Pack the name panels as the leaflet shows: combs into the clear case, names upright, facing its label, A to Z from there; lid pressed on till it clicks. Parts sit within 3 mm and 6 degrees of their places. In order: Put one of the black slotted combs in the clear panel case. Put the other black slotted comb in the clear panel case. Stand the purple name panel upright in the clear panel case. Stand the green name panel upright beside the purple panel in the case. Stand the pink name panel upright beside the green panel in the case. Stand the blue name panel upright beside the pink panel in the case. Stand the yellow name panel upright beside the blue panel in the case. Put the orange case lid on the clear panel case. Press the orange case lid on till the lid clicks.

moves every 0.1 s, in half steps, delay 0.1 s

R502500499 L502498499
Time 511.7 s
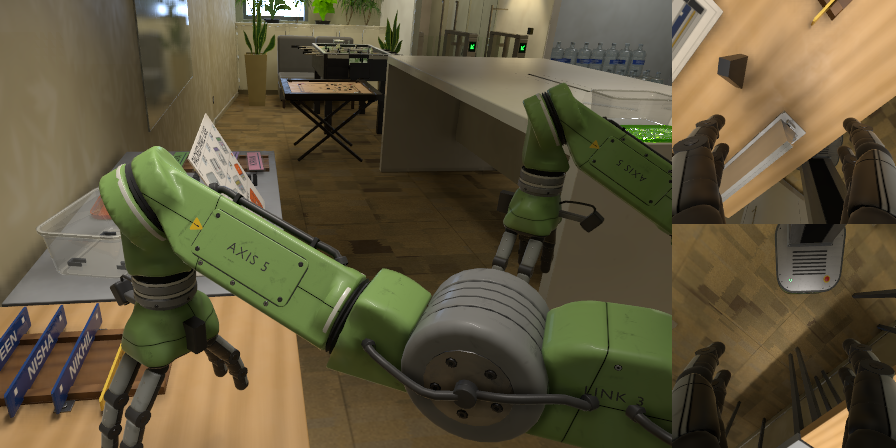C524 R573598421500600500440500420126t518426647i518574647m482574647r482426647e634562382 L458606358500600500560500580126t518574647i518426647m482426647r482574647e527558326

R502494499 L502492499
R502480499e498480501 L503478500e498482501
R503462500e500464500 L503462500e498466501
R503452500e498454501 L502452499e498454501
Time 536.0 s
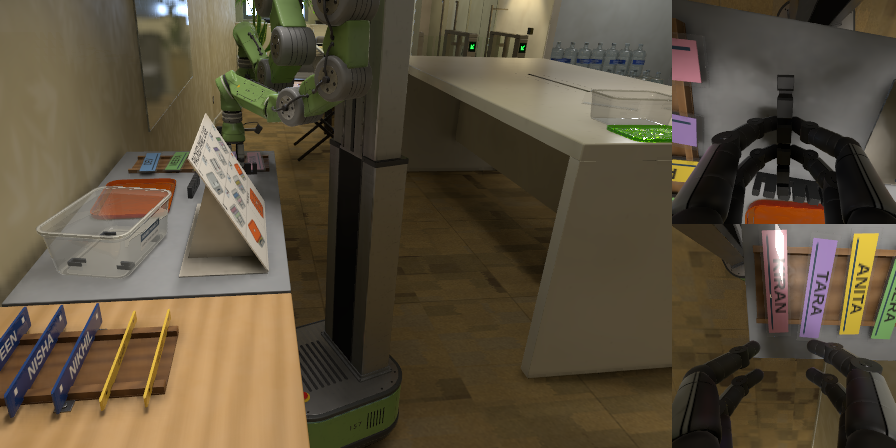C524 R422595711500600500402500481051t518466646i518534646m482534646r482467646e455555645 L423624631500600500527500404007t518512645i518489646m482489646r482512646e478564576

hold
L499498497
L482494486
L460490472500502500500
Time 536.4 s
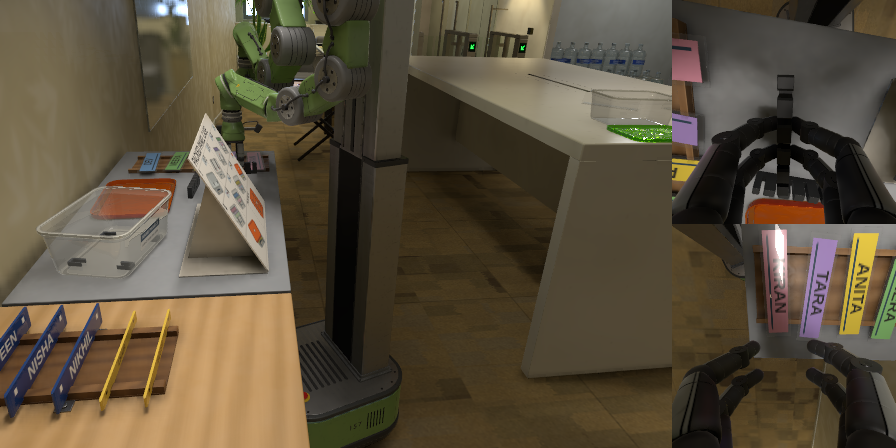C524 R422595711500600500402500481051t518466646i518534646m482534646r482467646e455555645 L421624630500600500527500404007t518512645i518489646m482489646r482512646e477563576

L434484456501504503500
L414478441500504504500
L405474433500504504500
L406474429501506503500
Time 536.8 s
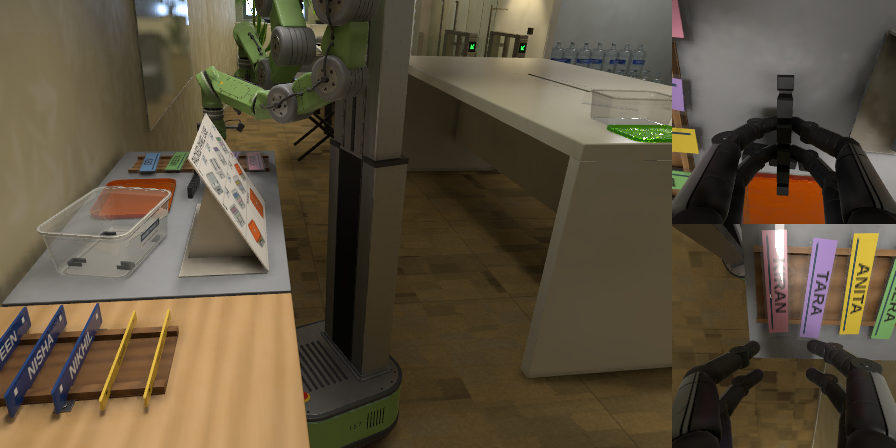C524 R422595711500600500402500481051t518466646i518534646m482534646r482467646e455555645 L405620619498600501524501403007t518512645i518489646m482489646r482512646e470561575

L412474425500506504500
L417470421500506504500
L423470417498506504500
L429470413498506504500
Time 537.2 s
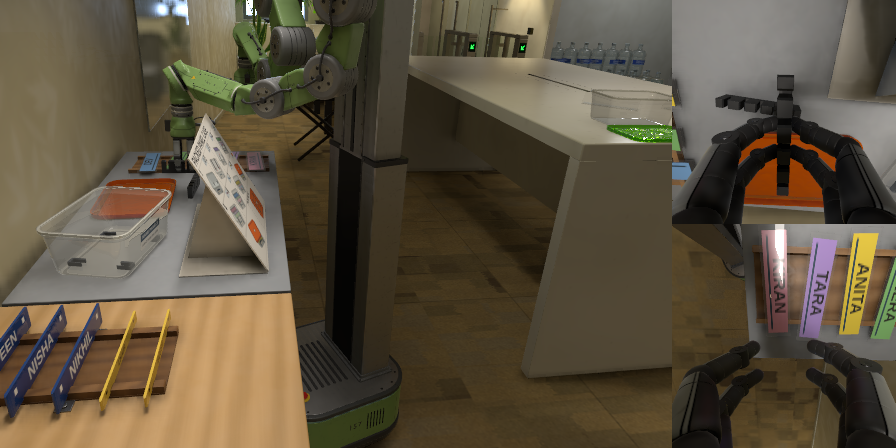C524 R422596711500600500402500481051t518466646i518534646m482534646r482467646e455555645 L387615603497600501519502402007t518512645i518489646m482489646r482512646e460557570

R503498499 L436470407498506504500
L442470401500506504500e465490465
Re499500502 L451470396499508502500e471494461
L460470391499508502500
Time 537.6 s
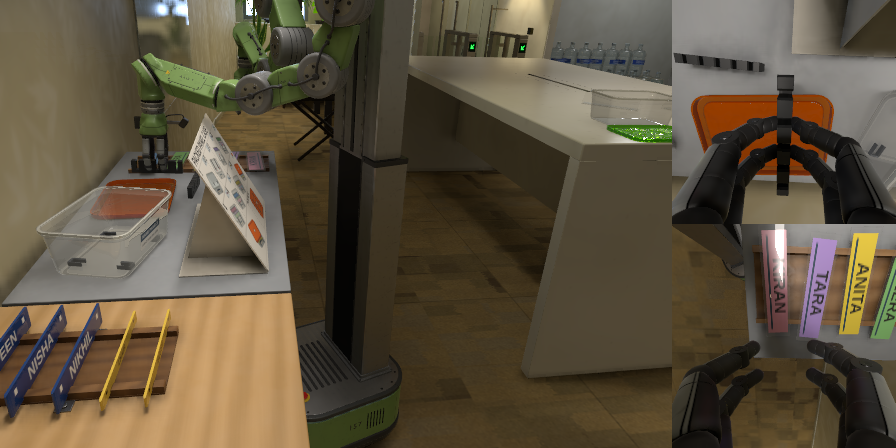C524 R422596711500600500402500481051t518466646i518534646m482534646r482467646e455555645 L375609583496600501514502401007t518512645i518489646m482489646r482512646e452555563

L467470390499508502500
L475474387497508501500
L479476387498508499500
L485478383498508499500
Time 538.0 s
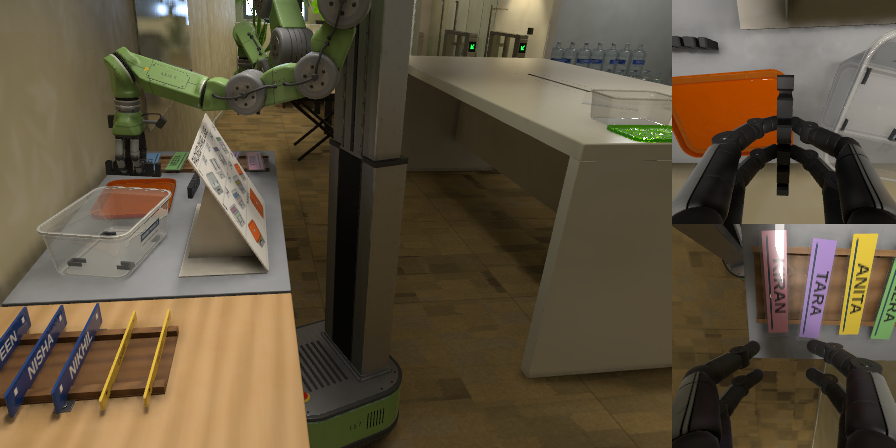C524 R422595711500600500402500481051t518466646i518534646m482534646r482467646e455555645 L369604559495600501509502400007t518512645i518489646m482489646r482512646e448552554

L492484381498508499500
L499488382498508499500
L503492382499508497500
L508492381499508497500
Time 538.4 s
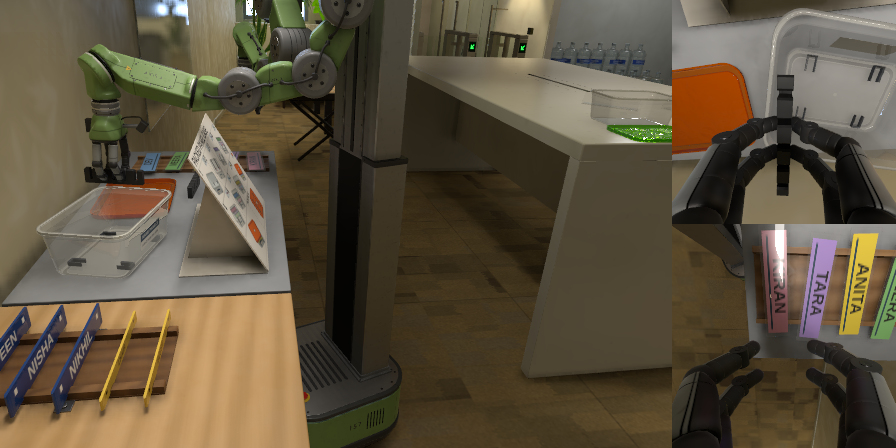C524 R422595711500600500402500481051t518466646i518534646m482534646r482467646e455555645 L367602535497600502503502400007t518512645i518489646m482489646r482512646e445550543

L512498381499508497500
L515500380498508499500
L518502382498508499500
L520504387499508497500
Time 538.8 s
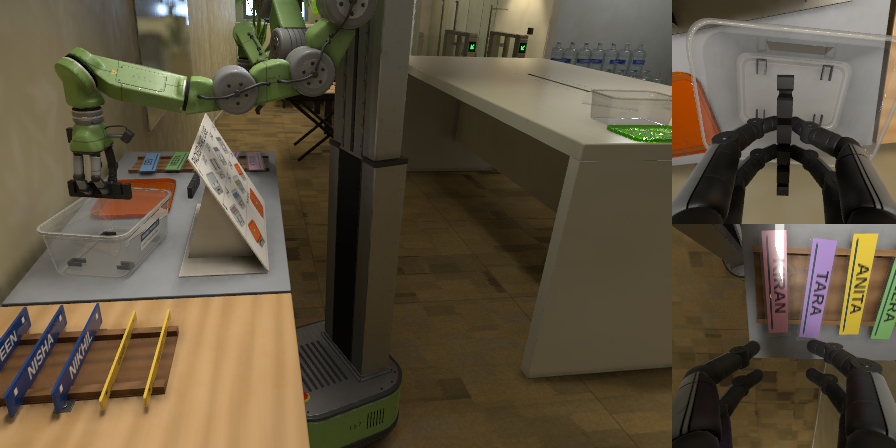C524 R422595711500600500402500481051t518466646i518534646m482534646r482467646e455555645 L370602510499600501497501400007t518512645i518489646m482489646r482512646e444548532

L521506407499508497500
L515504430498506499500
L511504465498504499500
L505498489
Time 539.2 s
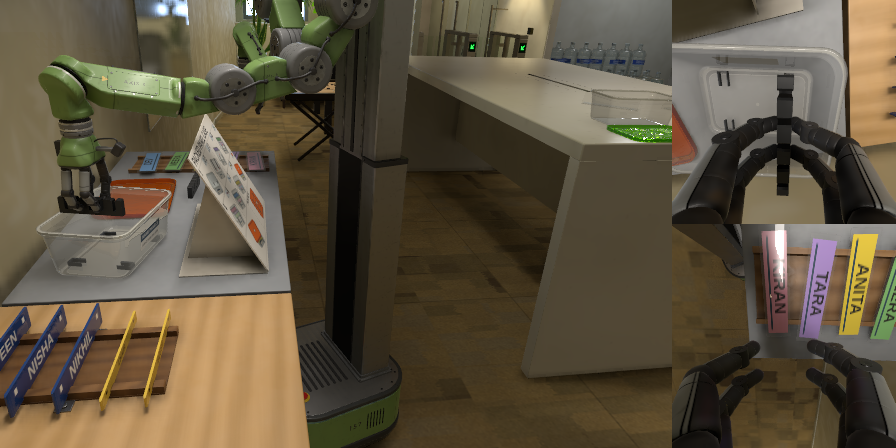C524 R422595710500600500402500481051t518466646i518534646m482534646r482467646e455555645 L373603495500600501492502400007t518512645i518489646m482489646r482512646e444546525

hold
hold
hold
hold
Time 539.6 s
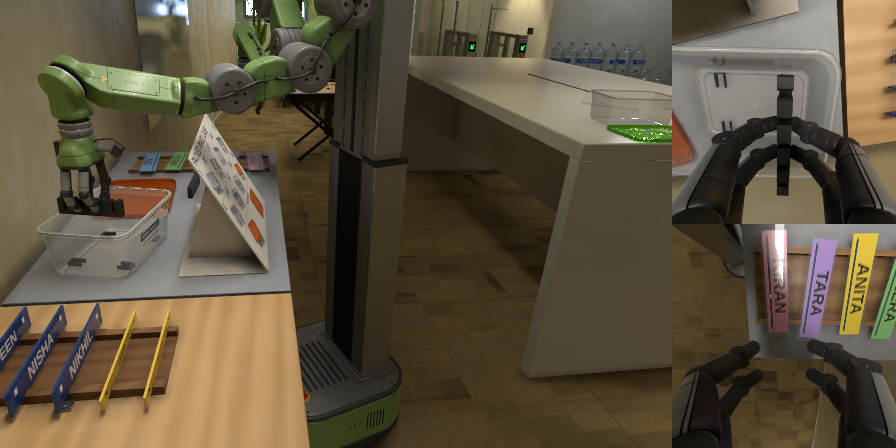C524 R422595711500600500402500481051t518466646i518534646m482534646r482467646e455555645 L373603496500600501492501400007t518512645i518489646m482489646r482512646e444546525

L503516499
L503536499
L503560499502500501500
L502574501
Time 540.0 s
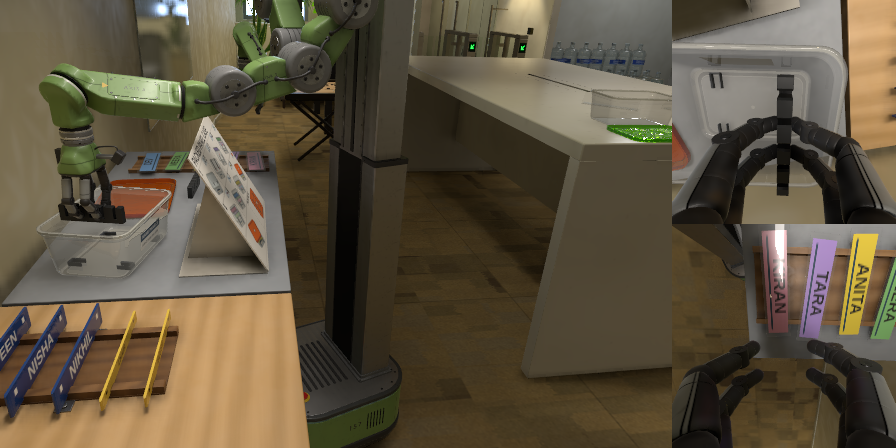C524 R422595711500600500402500481051t518466646i518534646m482534646r482467646e455555645 L373610496501600502492502400007t518512645i518489646m482489646r482512646e444548525

L502582501
L504582502
L503566499
L503548499t500469481i500546464
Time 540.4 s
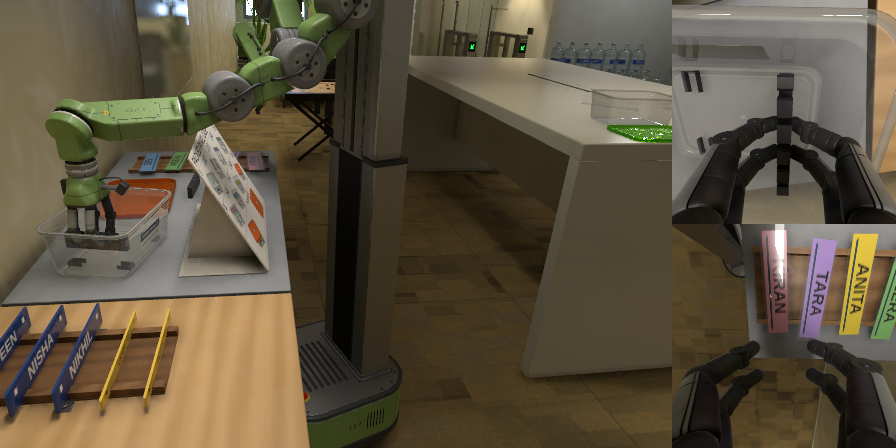C524 R422595710500600500402500481051t518466646i518534646m482534646r482467646e455555645 L373627496501600502492502400007t518512645i518489646m482489646r482512646e443550524

L502524501
hold
hold
hold
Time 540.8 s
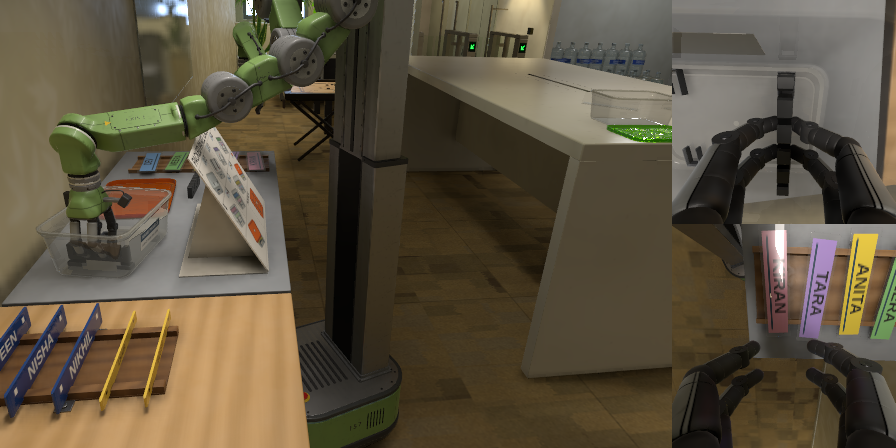C524 R422595711500600500402500481051t518466646i518534646m482534646r482467646e455555645 L373630496500600502492502400007t518512645i518489646m482489646r482512646e442550524

L503498499
hold
L503502499502500501500
L503504499
L504506500
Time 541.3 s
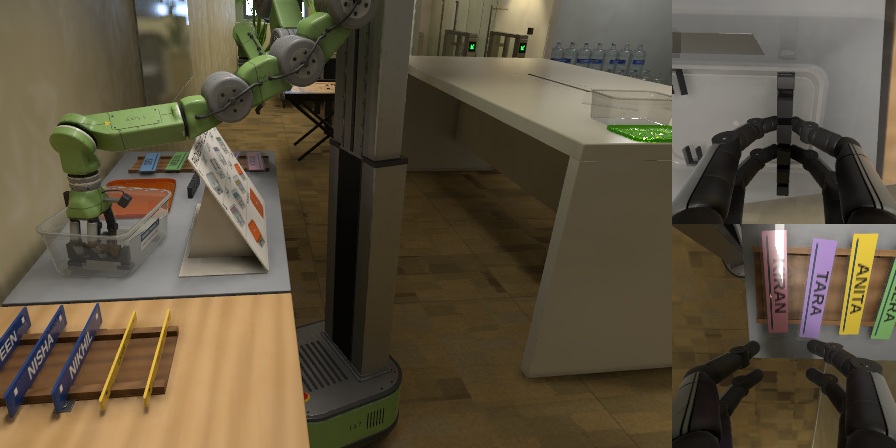C524 R422595711500600500402500481051t518466646i518534646m482534646r482467646e455555645 L373631496500600502492502400007t518512645i518489646m482489646r482512646e442550524

L504508500
L504510502496500500500
L501510503494502499500
L503510503492502499500
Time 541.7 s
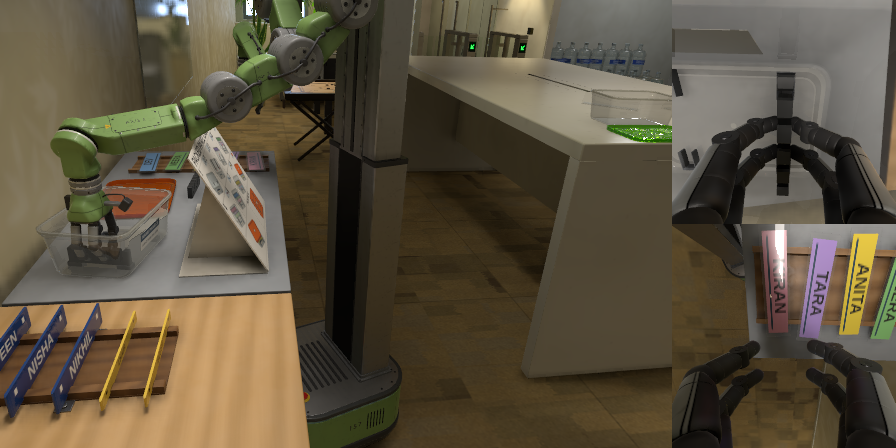C524 R422595710500600500402500481051t518466646i518534646m482534646r482467646e455555645 L373632496500600501492501400007t518512645i518489646m482489646r482512646e442550524

L501506503492500499500
L501502503
hold
L504500500
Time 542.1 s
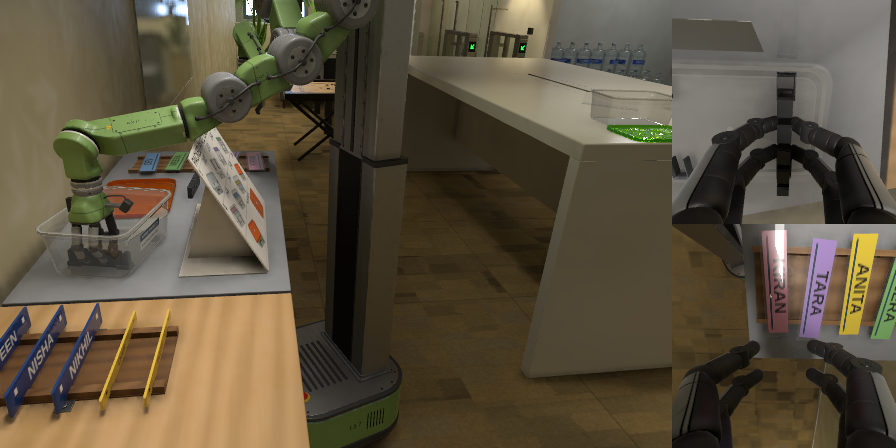C524 R422595711500600500402500481051t518466646i518534646m482534646r482467646e455555645 L373634496501600497491497400007t518512645i518489646m482489646r482512646e441551526

hold
Lt500474486i500539473m500539473r500462476
Lt500490496i500517492m500517492r500484493
Lt500501500i500500501m500500501r500500501
Lt500501500i500499500m500499500r500501500
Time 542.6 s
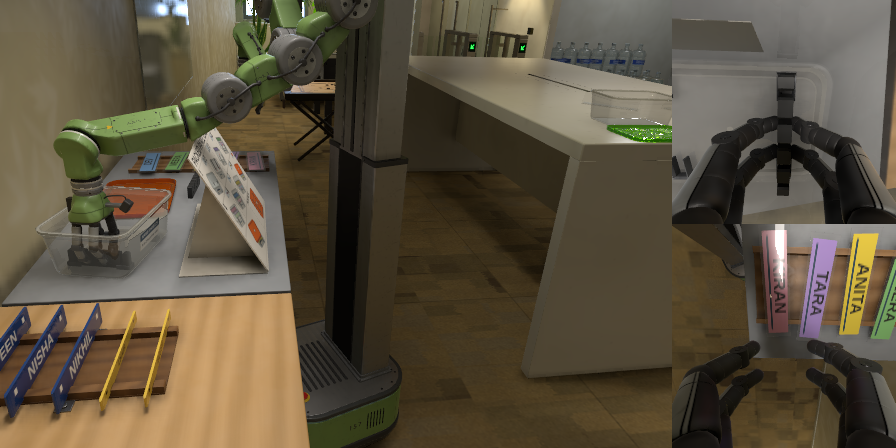C524 R422595711500600500402500481051t518466646i518534646m482534646r482467646e455555645 L373634496501600497492497400009t518514646i518488647m482488646r482513646e442551526

Lt500501500i500498500m500498500r500501500
Lt500501499i500498499m500498499r500501499
Lt500502499i500497499m500498499r500502499
hold
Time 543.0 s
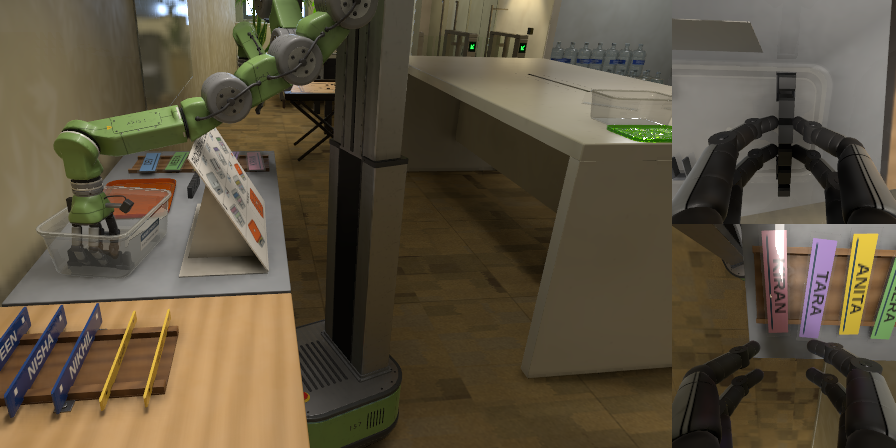C524 R422595710500600500402500481051t518466646i518534646m482534646r482467646e455555645 L373634496501600497492497400014t518516645i518486646m482486646r482516646e442551526

R503500499 Li500499500m500499500
R494514493500502500500 L502488501t500500501i500497501m500496501r500502501
R482530486500504500500 L503476499t500501501
R466552477498508499500 L503448499
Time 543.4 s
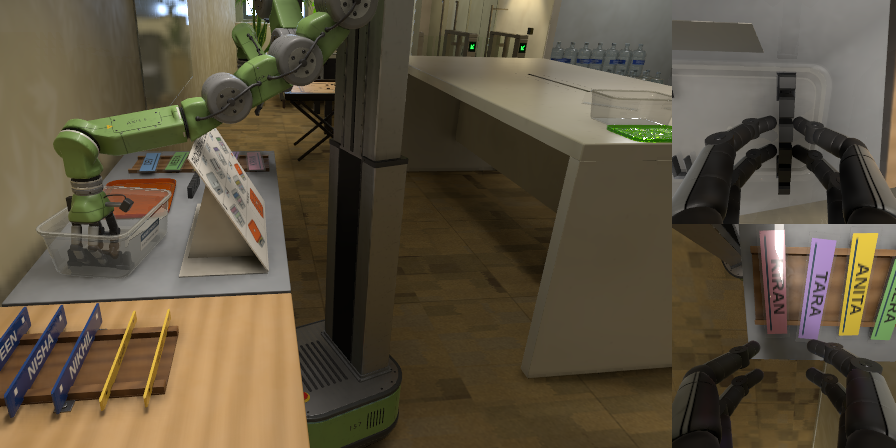C524 R420598709500600500402500482051t518466646i518534646m482534646r482467646e455557644 L373632496501600497492497400018t518517646i518483647m482483646r482518646e442551526

R457570468498510499500 L503418499t500501501r500501500
R452582464500512500500 L502396501t500501501
R454582465502512501500 L502390505500502500500t500503500i500497500m500498500r500502500
R462566471503510503500 L498410534500516496500t500505500i500495500m500495500r500505500
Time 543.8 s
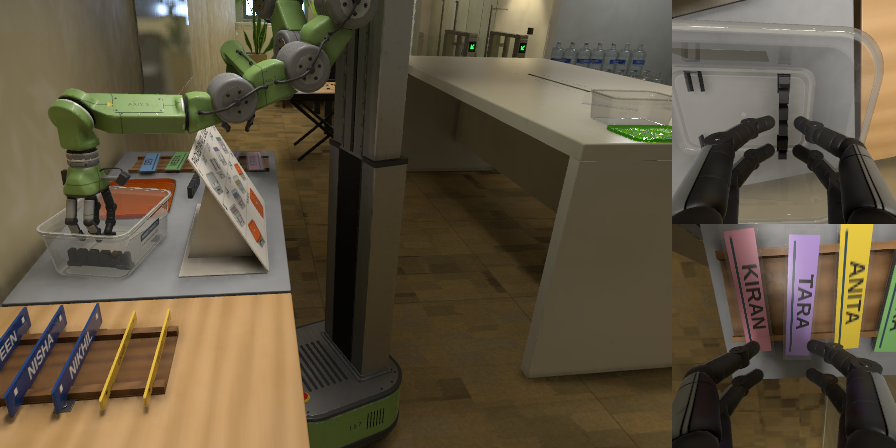C524 R410614702501600499401501490051t518466646i518534646m482534646r482467646e455563642 L373613496500600496491496400021t518519647i518481647m482481647r482519646e445550527

R474548476503506503500 L493438567498530488500
R484526487501504503500 L489466597497540486500m500497500r500503500
L487482612497540488500
L491494618498540490500
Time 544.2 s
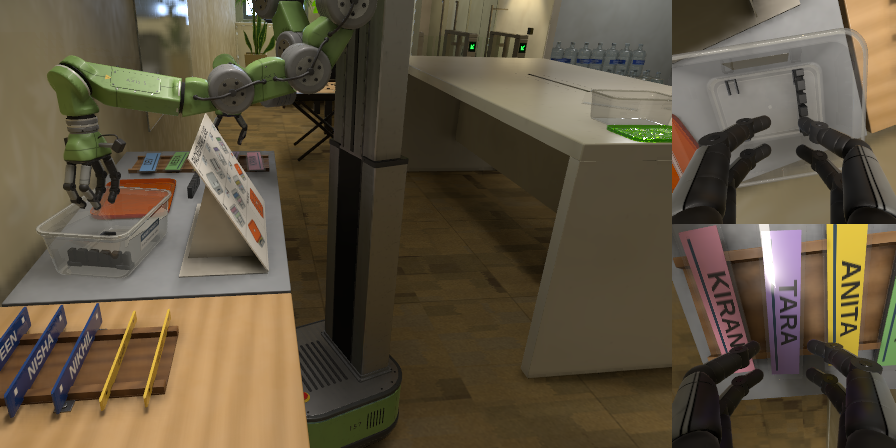C524 R406621699500600500400500493051t518466646i518534646m482534646r482467646e456565641 L370605513506600493467496406030t518523647i518477647m482477647r482523647e442547536

L493494617499538491500
L498498617499534493500
L502500616499532493500
L507506614498532495500
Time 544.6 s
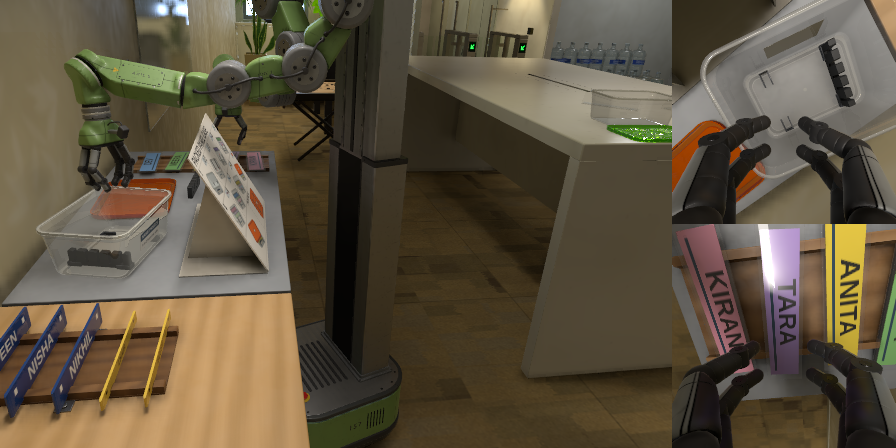C524 R406621699500600500400500493051t518466646i518534646m482534646r482467646e456565641 L369604538509599490444497417030t518523647i518477647m482477647r482523647e440546548

L509510615498534495500
L516514616500532496500
L520516615500532496500
L524518611499530497500
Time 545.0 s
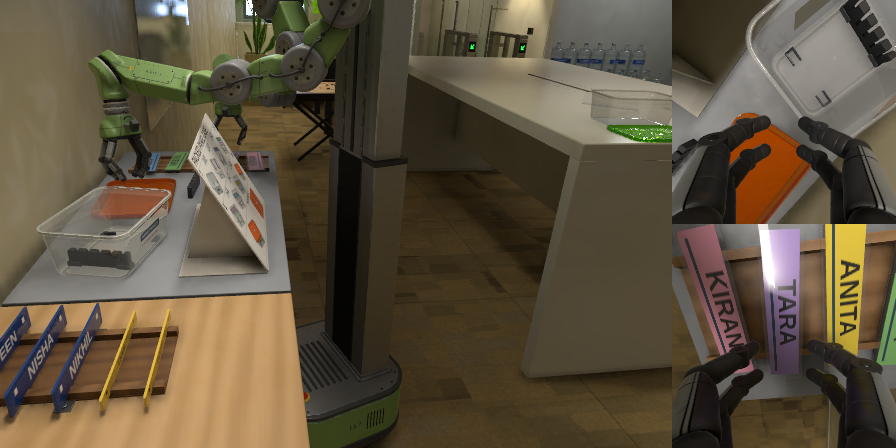C524 R406621699500600500400500493051t518466646i518534646m482534646r482467646e456565641 L371607562510598486426498432030t518523647i518477647m482477647r482523647e441547560

L529518610499530497500
L534520608501530498500
L536520609501530498500
L540520609501530498500
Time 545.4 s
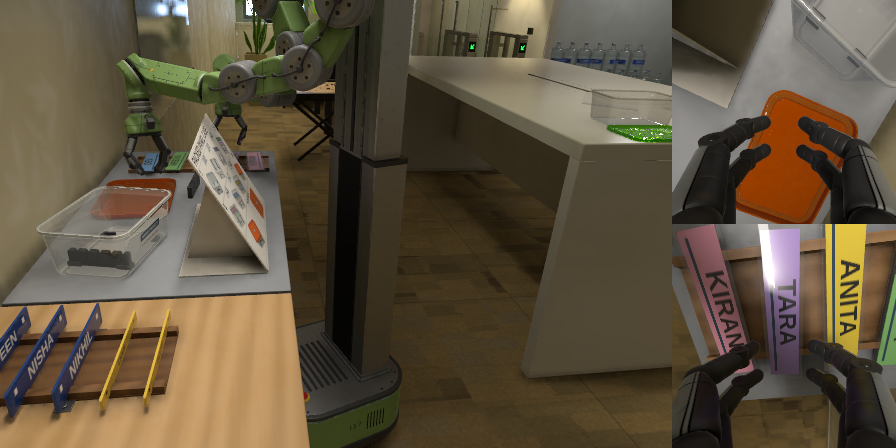C524 R406621699500600500400500493051t518466646i518534646m482534646r482467646e456565640 L377612584508598483413499450030t518523647i518477647m482477647r482523647e445549571

L541516607501530498500
L546518605501532498500
L549518604501534498500
L552520601500538500500
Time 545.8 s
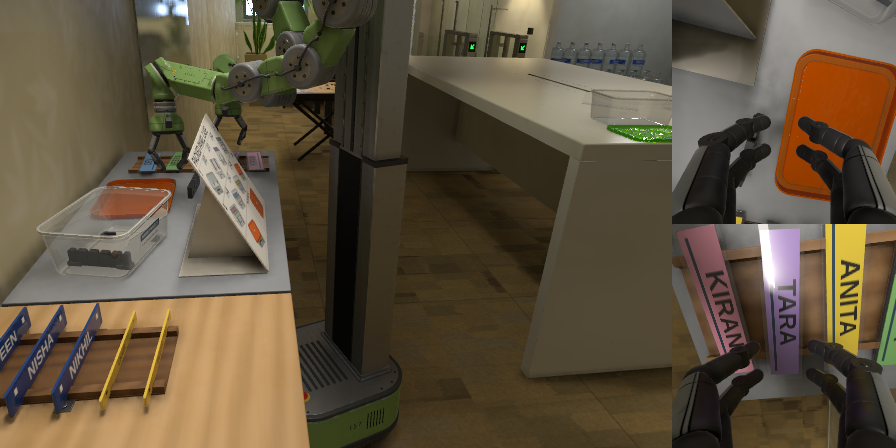C524 R406621699500600500400500493051t518466646i518534646m482534646r482467646e456565640 L385616607506598481404500471030t518523647i518477647m482477647r482523647e449550581

L551522594502538501500
L540530565502528501500
L524536530502516501500
L511534505
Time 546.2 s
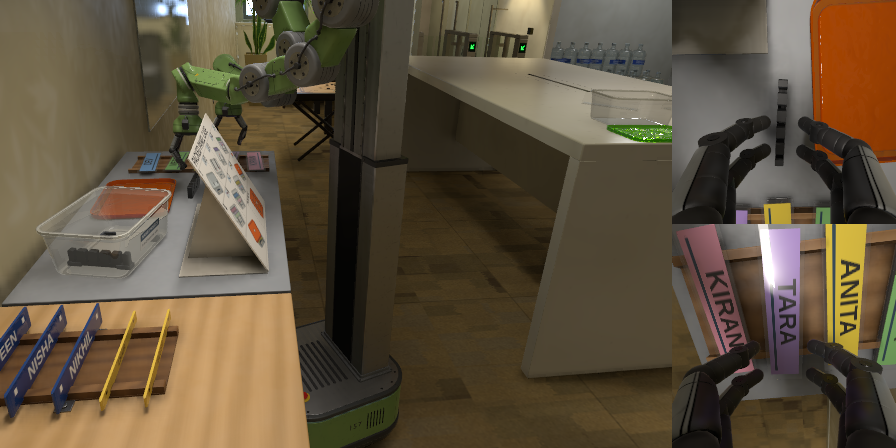C524 R406621699500600500400500493051t518466646i518534646m482534646r482467646e456565640 L393622621501598480400499491030t518523647i518477647m482477647r482523647e454552588

L504526495
hold
L502504496500500500500
hold
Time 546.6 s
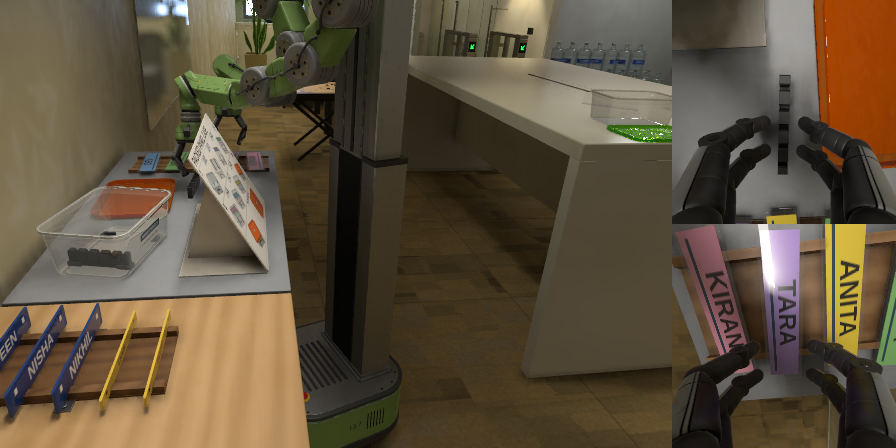C524 R406621699500600500400500493051t518466646i518534646m482534646r482467646e456565640 L393625620501598480400500492030t518523647i518477647m482477647r482523647e454553587

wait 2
L503498499
hold
L504496500
hold
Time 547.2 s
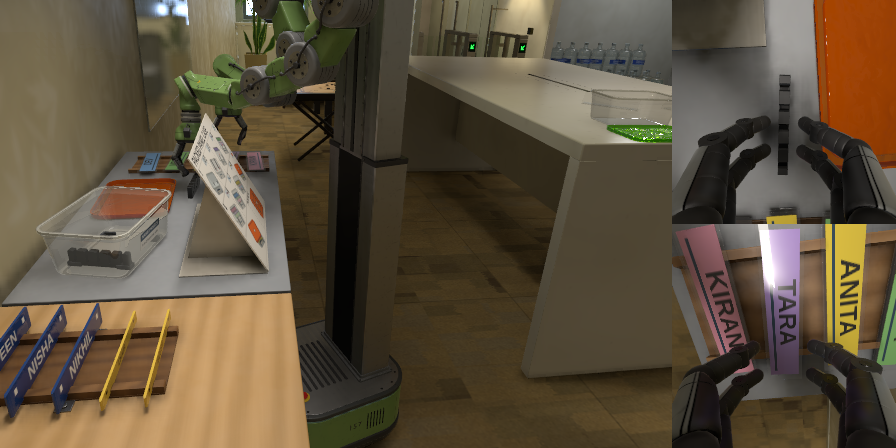C524 R406621699500600500400500493051t518466646i518534646m482534646r482467646e456565640 L393625620501598480400500492030t518523647i518477647m482477647r482523647e454553587

hold
hold
L502516494
L504534491
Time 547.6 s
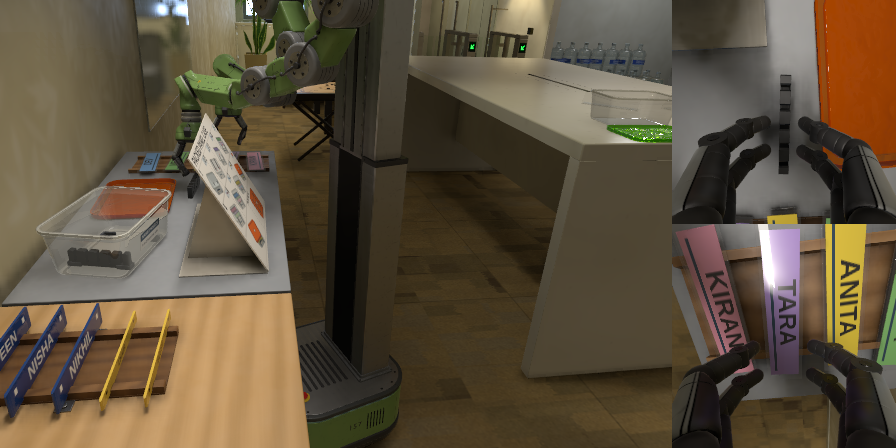C524 R406621699500600500400500493051t518466646i518534646m482534646r482467646e456565640 L393625621501598480400500492030t518523647i518477647m482477647r482523647e454554587

L505544489
L502538490
L502524494
L502508496
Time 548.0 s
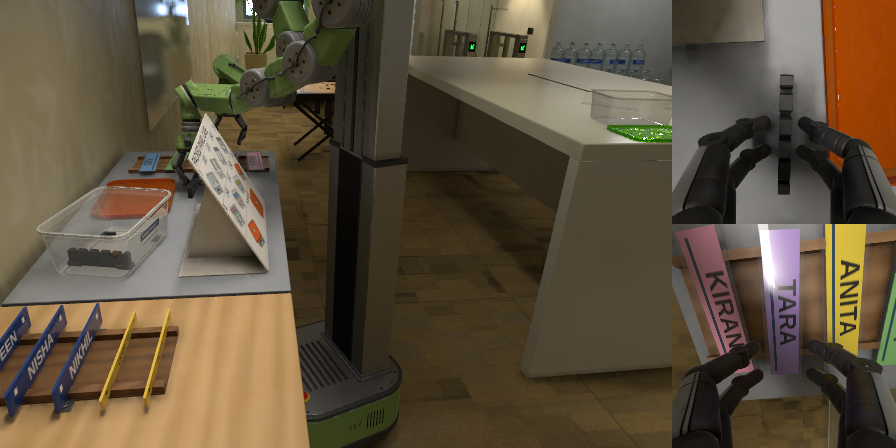C524 R406621699500600500400500493051t518466646i518534646m482534646r482467646e456565640 L393634619502598480400500492030t518523647i518477647m482477647r482523647e453555587

hold
Lt500497500i500503500m500503500r500497500
Lt500495500i500505500m500505500r500495500
Lt500495500i500505500m500505500r500495500
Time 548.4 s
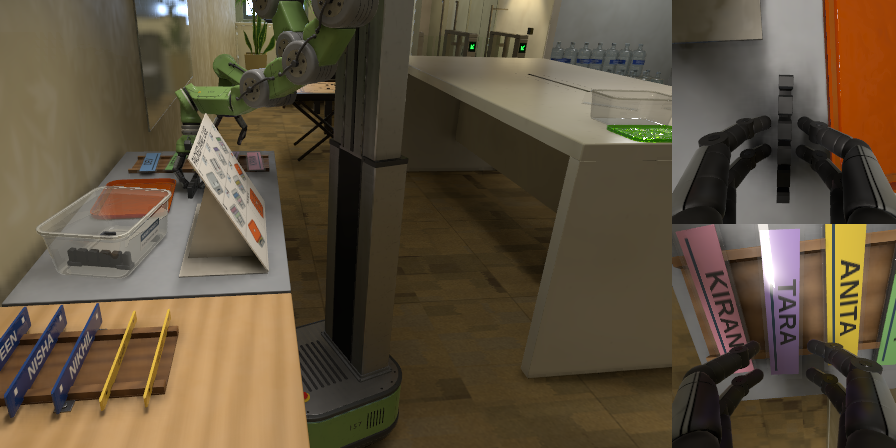C524 R406621699500600500400500493051t518466646i518534646m482534646r482467646e456565640 L393634618501598480400500492025t518520647i518479647m482479647r482521647e453555587

Lt500495500i500505500m500505500r500495500
Lt500495500i500505500m500505500r500495500
Lt500495500i500505500m500505500r500495500
Lt500495500i500505500m500505500r500495500
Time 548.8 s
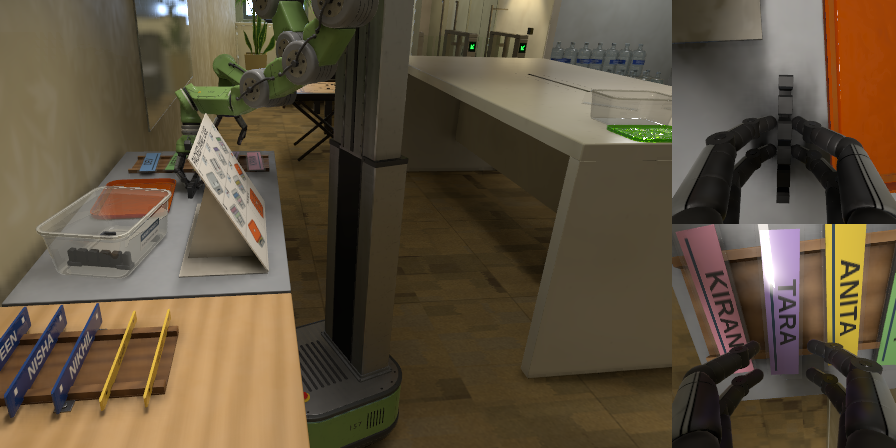C524 R406621699500600500400500493051t518466646i518534646m482534646r482467646e456565640 L393634618501598480400500492013t518514647i518485647m482485647r482515647e453555587

Lt500495500i500506500m500506500r500495500
Lt500498499i500503499m500503499r500498499
Lt500486493i500521490m500521490r500480490
Lt500473484i500538475m500537475r500463476
Lt500466477i500546464m500546464r500454465
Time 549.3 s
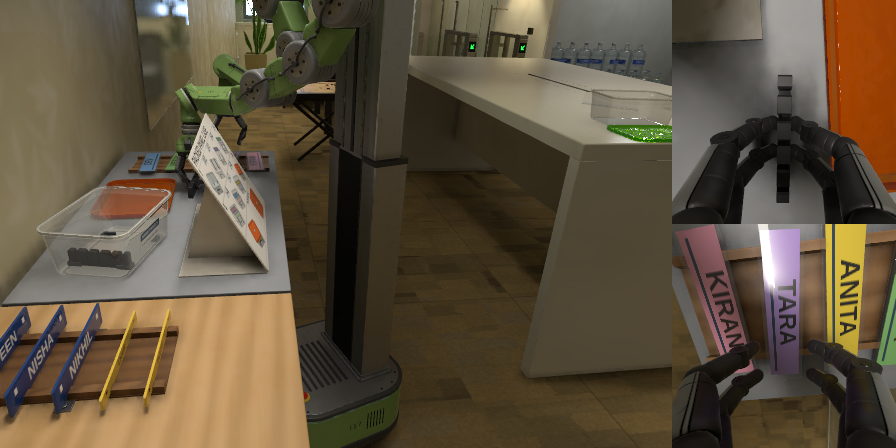C524 R406621699500600500400500493051t518466646i518534646m482534646r482467646e456565640 L393634618501598480400500492008t518512646i518487647m482488647r482512646e453555587

L502496501m500545465
L503484503r500456466
L502470505t500468479r500456467
L503454508
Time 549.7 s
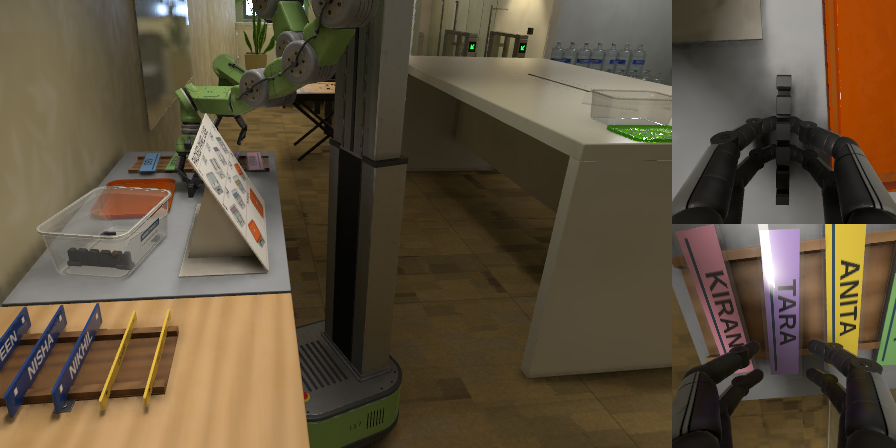C524 R406621699500600500400500493051t518466646i518534646m482534646r482467646e456565640 L393633619501598480400500492007t519510645i518488646m482488646r482511645e454555587

L503446508
L502460505
hold
hold
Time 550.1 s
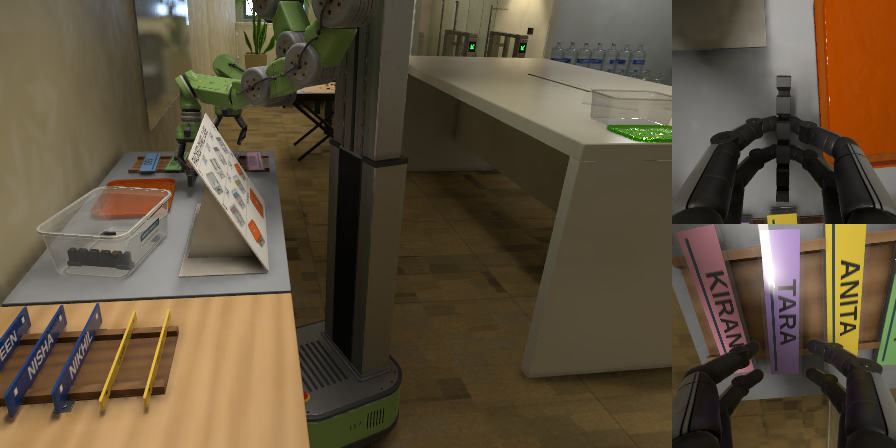C524 R406621699500600500400500493051t518466646i518534646m482534646r482467646e456565640 L393624620501598480400499492007t519510645i518488646m482488646r482511645e454553587

hold
hold
R503514499 L493492482500490500500
R505528498 L479482458500480500500
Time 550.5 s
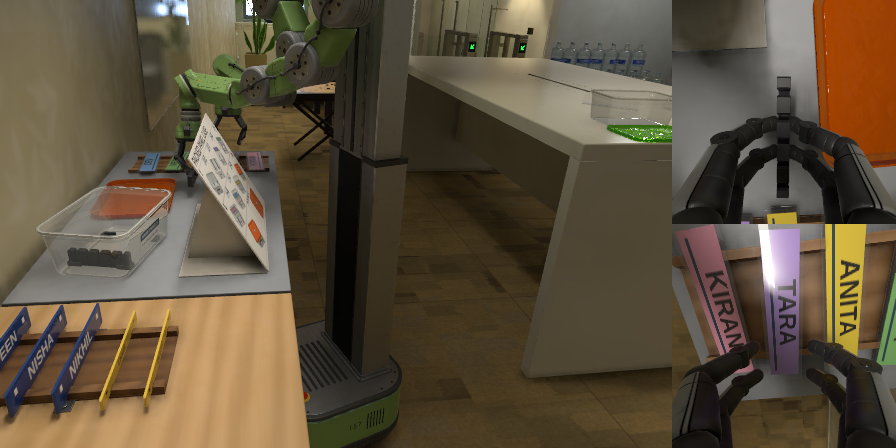C524 R406621699500600500400500493051t518466646i518534646m482534646r482467646e456565640 L393624620501598480400500491007t519510645i518488646m482488646r482511645e454553587

R503534497 L464474432501466498500
R503530497 L455470413503456499500
R501518498 L451466401502452501500
L455464398500452500500
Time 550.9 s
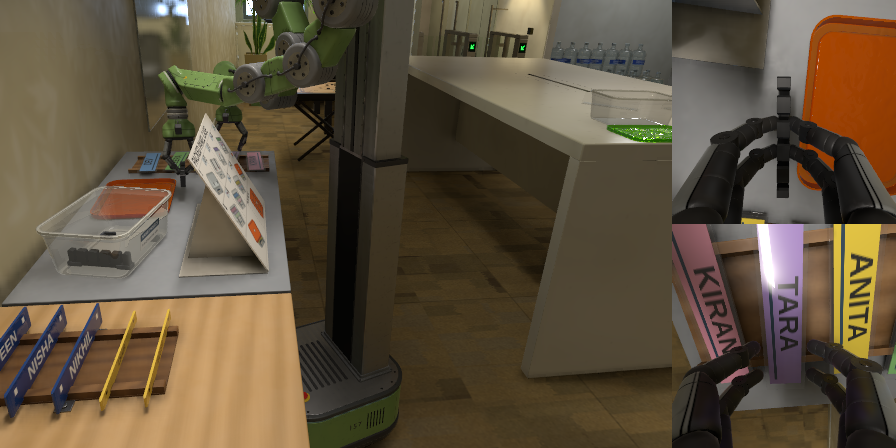C524 R407628699500600499400500493051t518466646i518534646m482534646r482467646e456567640 L385619606507598483406500466007t519510645i518488646m482488646r482511645e448550579

L460462400500450500500
L463460399500450500500
L468458397499452502500
L473456395499452502500
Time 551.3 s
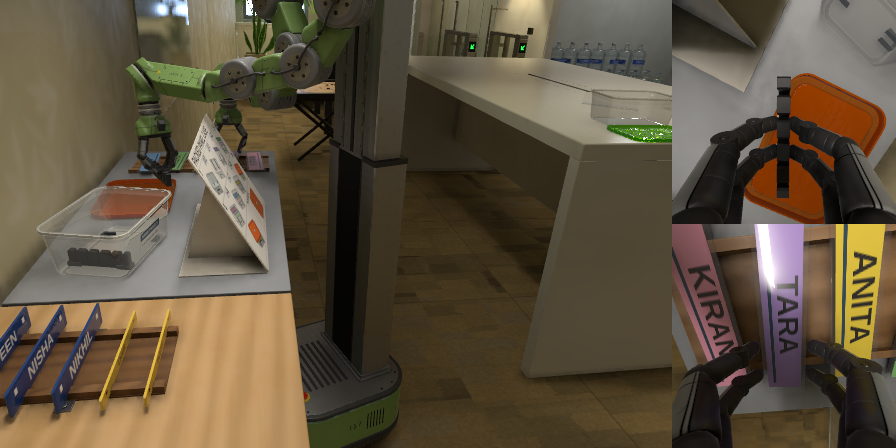C524 R406628699500600500400500493051t518466646i518534646m482534646r482467646e456568640 L376612585512598487424501436007t519510645i518488646m482488646r482511645e442545569

L481460392500452500500
L486460392500452500500
L495468391499454497500
L500474389499456497500e490486443
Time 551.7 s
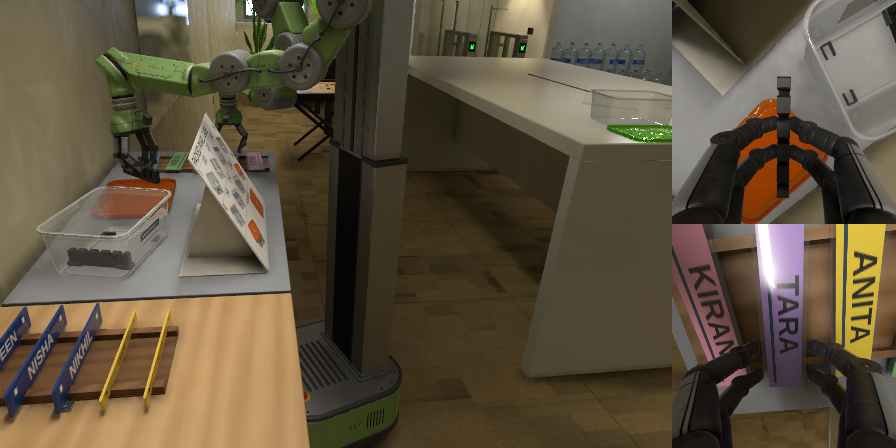C524 R406628699500600500400500493051t518466646i518534646m482534646r482467646e456568640 L372604563516598491450500414007t519510645i518488646m482488646r482511645e439540557

L505484387498458499500
L510494387498460499500
L515510395499462497500
L514526412500466500500
